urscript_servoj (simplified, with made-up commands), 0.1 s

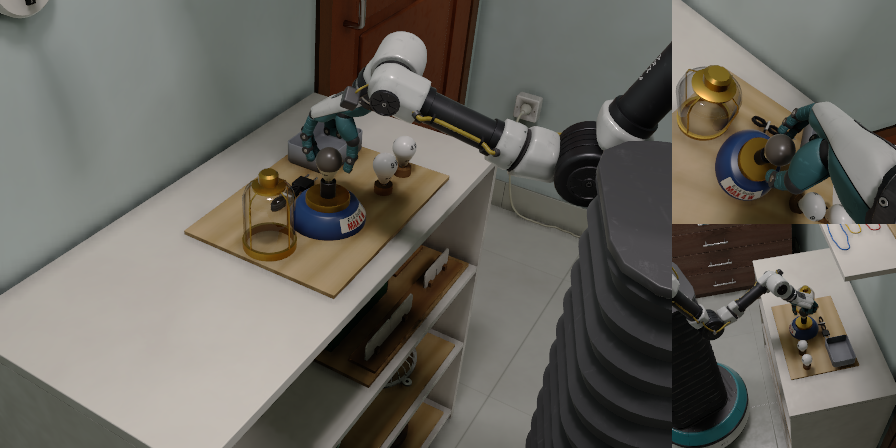R joints 17 7 94 -7 -77 24, 526 -313 129, 1 1 -100, 92 -40 0, 53, tips 15 13 125, 24 81 126, 6 81 125, -10 40 66, -22 39 59. Torso joints 442. Base. Camera 326 796 803, 13 -80 -58, -98 -19 3
servoj([0.2935, 0.1271, 1.6487, -0.1198, -1.3393, 0.4109])
rq_move(114)
set_thumb([0.015, 0.013, 0.125])
set_index([0.024, 0.081, 0.126])
set_middle([0.006, 0.081, 0.125])
set_ring([-0.010, 0.040, 0.066])
set_little([-0.022, 0.039, 0.059])
set_torso([0.442])
set_base([0.000, 0.000, 0.0000])

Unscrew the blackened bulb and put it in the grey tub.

servoj([0.3683, 0.0083, 1.5022, -0.4780, -1.4360, 0.8353])
set_thumb([0.015, 0.012, 0.125])
set_index([0.024, 0.082, 0.126])
set_ring([-0.010, 0.040, 0.065])
set_little([-0.021, 0.039, 0.059])
set_base([0.000, 0.000, 0.0002])
